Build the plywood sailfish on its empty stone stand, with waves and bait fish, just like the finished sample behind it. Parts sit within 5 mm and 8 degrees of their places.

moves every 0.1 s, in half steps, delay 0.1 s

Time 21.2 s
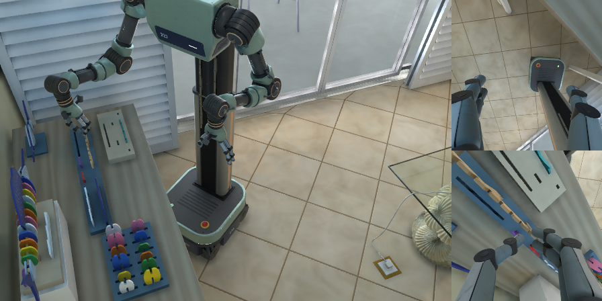C546 R359795561519598498597481482011t500488646i512516647m488516647e394749624 L502788528500600500417500556126t500575645i512426647m488426647e553750586

R473494458498430498500
R475494462498438498500
R481496470498448498500
R490496482500468500500
R496496496500488500500
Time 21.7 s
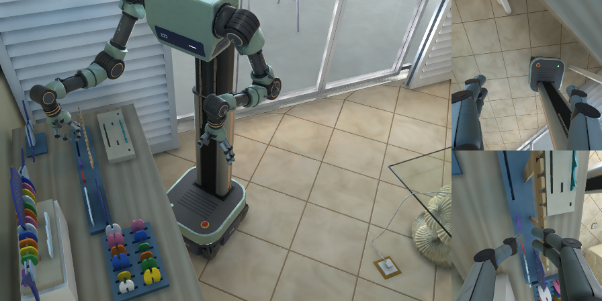C546 R353794551520598508592479534011t500488646i512516647m488516647e390743609 L502788528500600500417500556126t500575645i512426647m488426647e554750586

hold
R500498504
R502506502
R502538502
R504574502
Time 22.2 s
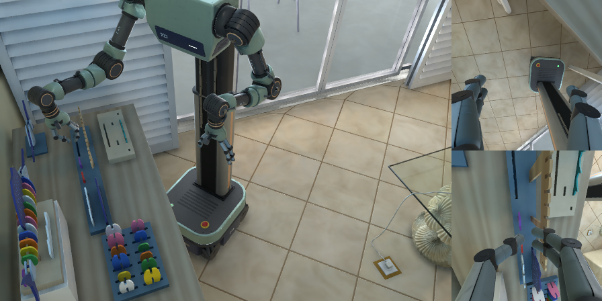C546 R353795551520598508591479536011t500488646i512516647m488516647e390743609 L502788529500600500417500556126t500575645i512426647m488426647e554750586

R506602504500502502500
R506608502498502502500
R504604502
R500592502
R498564500
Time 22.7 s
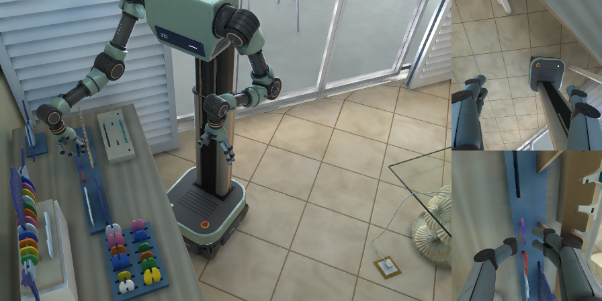C546 R354821551520598508591479535011t500488646i512516647m488516647e391741605 L502788529500600500417500556126t500575645i512426647m488426647e554750586

R498536500
R498514500
hold
hold
hold
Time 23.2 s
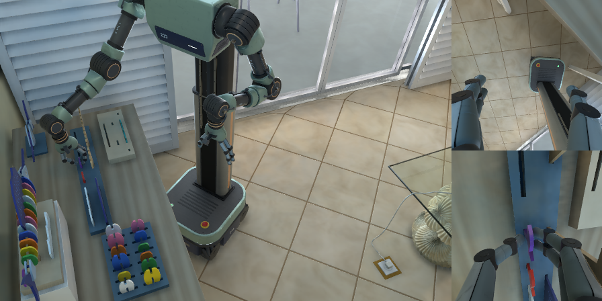C546 R353828551519598507591480535011t500488646i512516647m488516647e389739602 L502788528500600500417500556126t500575645i512426647m488426647e554750586

hold
hold
R502498502
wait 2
R502496502t500510496i500495500m500495500
hold
Ri500496500
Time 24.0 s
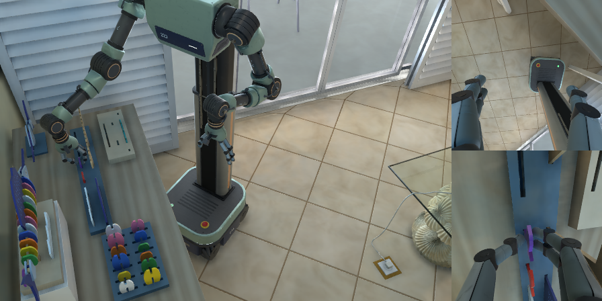C546 R353828551519598507591480535005t500492644i512514647m488514647e390740603 L502788528500600500417500556126t500575645i512426647m488426647e554750586

Rt500508497i500496499m500496499
Rt500508497i500494498m500494498
Ri500492497m500492497
Ri500490496m500490496
Ri500489496m500489495
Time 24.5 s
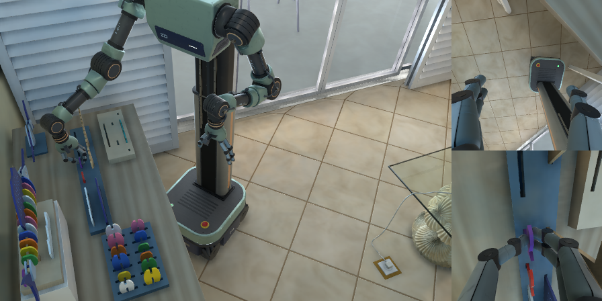C546 R353828551519598507591480535001t500495643i512513647m488513647e390740603 L502788528500600500417500556126t500575645i512426647m488426647e554750586

Ri500487495m500487494
hold
hold
R502470502
R502440502
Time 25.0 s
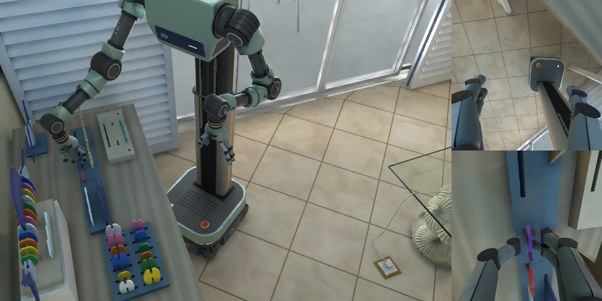C546 R353827551519598507591480535001t500494644i512512647m488512646e390740604 L502788528500600500417500556126t500575645i512426647m488426647e554750586

R502416502
R500410506500504500500
R492426524502522500500
R481452544502542498500
R477480558502558498500
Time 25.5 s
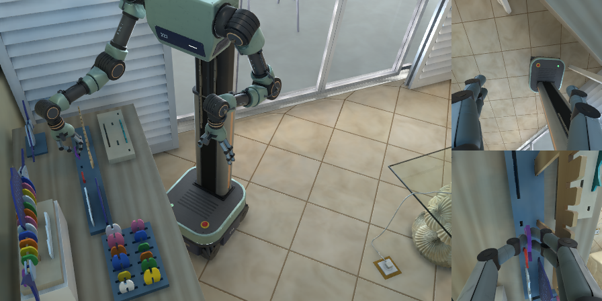C546 R352808554519598506594480526001t500493644i512511647m488511646e390745614 L502788528500600500417500556126t500575645i512426647m488426647e554750586

R473494564504566498500
R473502568504570498500
R473502566502570498500
R475502564502568500500
R473500564502568500500
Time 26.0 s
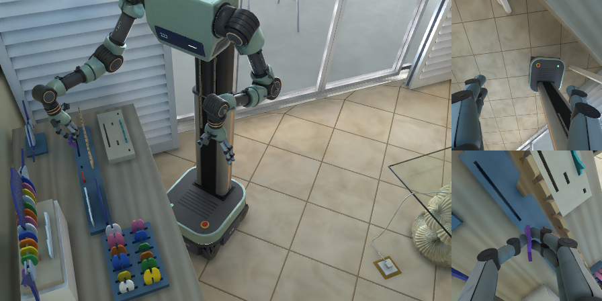C546 R345808569521598496593479469001t500493644i512511647m488511646e385746634 L502788529500600500417500556126t500575645i512426647m488426647e554750586

R475500564502568498500
R473502566502570496500
R475502566502568496500
R475502564502568498500
R475502564502568498500
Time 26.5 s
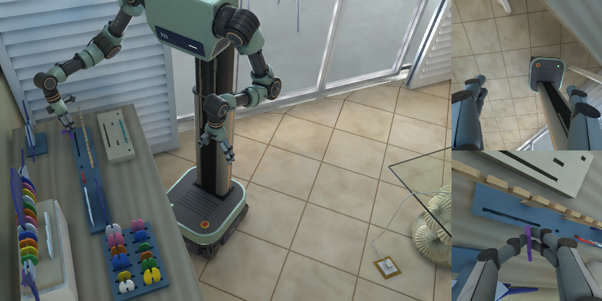C546 R338808585517598486558479422001t500493644i512511647m488511646e380741654 L502788529500600500417500556126t500575645i512426647m488426647e554750585

R475502564502568498500
R475500562500568496500
R475500564500570496500
R475500566500570498500
R477502564500568498500
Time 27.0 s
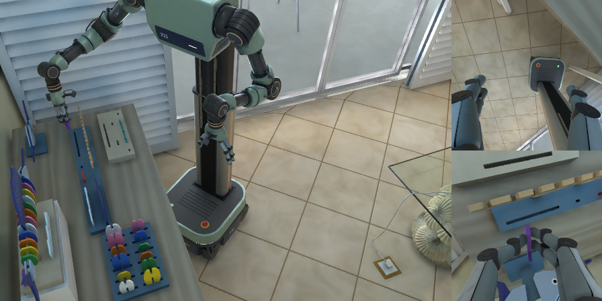C546 R331809601509597479502479402001t500493644i512511647m488511646e376730672 L502788529500600500417500556126t500575645i512426647m488426647e553750585

R477502564500568498500
R477502562498568498500
R475500564498570498500
R477500562498568496500
R479500556500560496500
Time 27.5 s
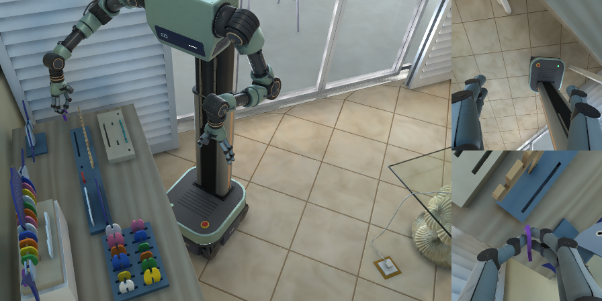C546 R324810617497597476446479419001t500493644i512511647m488511646e373716684 L502788529500600500417500556126t500575645i512426647m488426647e553750585

R483500546500548498500
R492498526500528500500
R498498508500512500500
R502498500
hold
